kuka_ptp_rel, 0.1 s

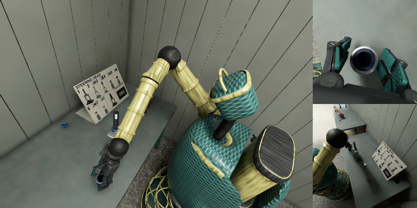R joints 133 -15 71 113 103 31 46, 365 417 83, 8 41 -91, 98 -19 0, 68. Torso joints 401. Camera 65 564 887, 40 -65 -65, -74 -64 18

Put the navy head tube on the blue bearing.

PTP_REL {A1 -0.05, A2 0.00, A3 -0.04, A4 -0.01, A5 -0.03, A6 -0.02, A7 -0.01}
GRIP(28.0)
